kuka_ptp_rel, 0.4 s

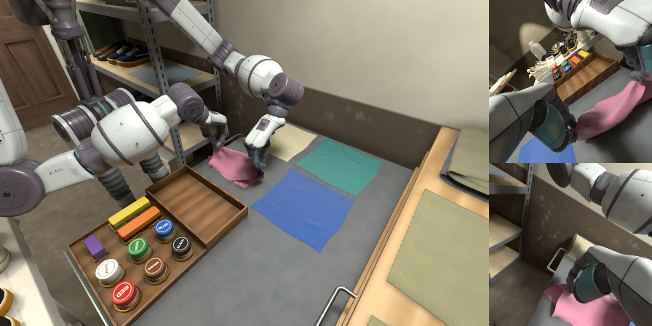R joints 23 20 -58 117 36 -72 -13, 330 159 93, -7 0 -100, 20 98 -1, 0, tips 23 66 148, 30 81 153, 6 65 152. L joints 30 37 -36 99 75 -78 -71, 532 138 91, 7 -2 -100, 20 98 0, 0, tips 21 -41 152, 30 -59 154, 7 -55 152. Torso joints 563. Base. Camera 804 -412 606, -39 66 -64, 87 50 -2

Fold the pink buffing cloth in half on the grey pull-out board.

R: PTP_REL {A1 -0.18, A2 -3.71, A3 -1.45, A4 -4.91, A5 -3.73, A6 2.11, A7 -1.21}
L: PTP_REL {A1 -0.10, A2 0.71, A3 0.61, A4 -4.43, A5 2.06, A6 -0.08, A7 -4.18}
